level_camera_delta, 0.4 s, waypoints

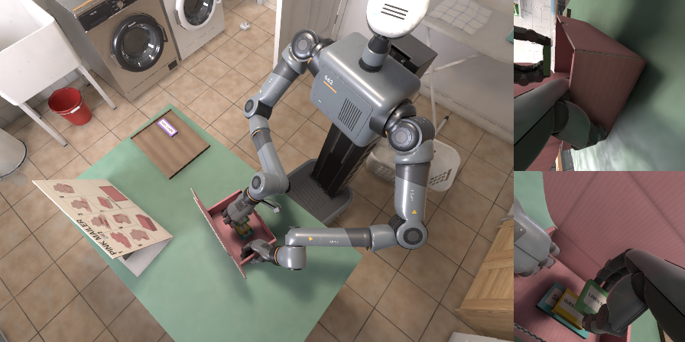R -71 1014 281, -7 100 7, -83 -2 -56, 46, tips 17 12 124, 26 74 125, 6 75 125, -15 72 120. L -28 1097 144, -50 77 -40, 56 -6 -82, 4, tips 13 -41 122, 25 -61 123, 6 -61 124, -14 -61 121. Base. Camera 1124, -1 91 42, 100 1 0

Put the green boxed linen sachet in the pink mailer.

R501561488499500500486t503520498i499488498m500493498r500499500 L501509500500500499496t507473487i499514495m500509496r500504499 B500500500
